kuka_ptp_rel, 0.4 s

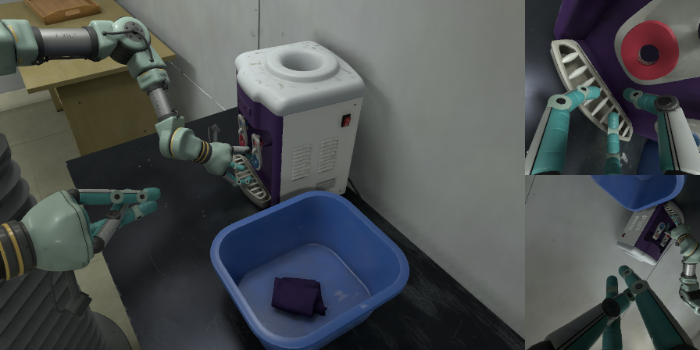R joints 87 48 -86 122 50 -29 -35, 545 -16 442, 54 80 -25, -83 56 0, 26, tips 0 34 130, 13 12 155, -10 5 154. L joints 70 59 -119 96 28 -71 -37, 537 506 74, 62 47 -63, 51 37 78, 41, tips 0 27 147, 26 -14 147, -26 -14 147. Torso joints 432. Camera 783 -359 833, -17 74 -66, 97 23 0

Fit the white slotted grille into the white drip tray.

R: GRIP(25.9)
L: PTP_REL {A1 -0.11, A2 -0.50, A3 0.05, A4 -1.63, A5 -0.21, A6 1.42, A7 -0.60}
L: GRIP(26.7)
L: SET_index({index_x -2.0, index_y -0.1, index_z -1.0})
L: SET_middle({middle_x 1.0, middle_y 0.0, middle_z 0.0})
